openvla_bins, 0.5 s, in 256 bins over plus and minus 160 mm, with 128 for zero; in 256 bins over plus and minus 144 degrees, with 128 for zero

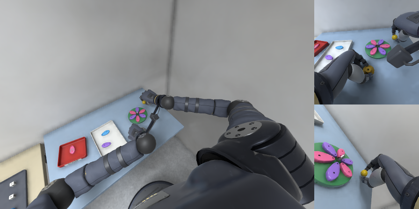R -83 -19 748, -26 23 94, -78 -62 -6, 9, tips 16 30 124, 15 64 125, 6 45 63, -10 43 56, -22 42 51. L -83 145 633, 22 27 94, 88 36 -31, 14, tips 16 -26 124, 15 -67 125, 6 -43 72, -10 -41 64, -21 -39 58. Base. Camera 587, 0 -66 -75

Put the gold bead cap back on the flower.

128 128 128 128 128 128 0 128 128 128 128 128 128 128 128 128 128 128 128 128 128 128 128 120 119 128 128 128 0 128 131 129 128 125 129 128 128 124 128 128 125 128 128 126 128 128 128
